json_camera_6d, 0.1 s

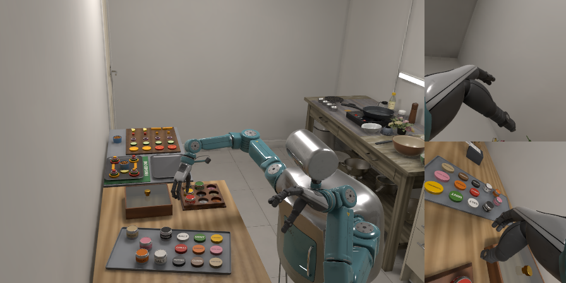R -137 237 1877, -3 92 39, -53 31 -79, 60, tips 15 9 124, 24 84 125, 7 84 125. L 178 196 1088, -77 58 -26, 35 73 59, 96, tips 15 12 123, 21 -106 124, 4 -106 125. Base. Camera 1059, 3 -92 -38
{"right": {"position": [-0.137, 0.237, 1.877], "rotation": [0.849, 0.225, -0.478, -0.528, 0.314, -0.789], "gripper": 0.060, "thumb": [0.015, 0.009, 0.124], "index": [0.024, 0.084, 0.125], "middle": [0.007, 0.084, 0.125]}, "left": {"position": [0.178, 0.196, 1.088], "rotation": [-0.536, -0.359, 0.764, 0.351, 0.728, 0.588], "gripper": 0.096, "thumb": [0.015, 0.012, 0.123], "index": [0.021, -0.106, 0.124], "middle": [0.004, -0.106, 0.125]}, "base": [0.000, 0.000, 0.000]}

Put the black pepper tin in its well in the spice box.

{"right": {"position": [-0.153, 0.256, 1.829], "rotation": [0.844, 0.227, -0.486, -0.536, 0.307, -0.786], "gripper": 0.060, "thumb": [0.016, 0.009, 0.124], "index": [0.024, 0.084, 0.125], "middle": [0.006, 0.084, 0.125]}, "left": {"position": [0.178, 0.196, 1.087], "rotation": [-0.535, -0.360, 0.764, 0.351, 0.728, 0.588], "gripper": 0.096, "thumb": [0.015, 0.012, 0.123], "index": [0.021, -0.106, 0.124], "middle": [0.004, -0.106, 0.125]}, "base": [0.000, 0.000, 0.000]}
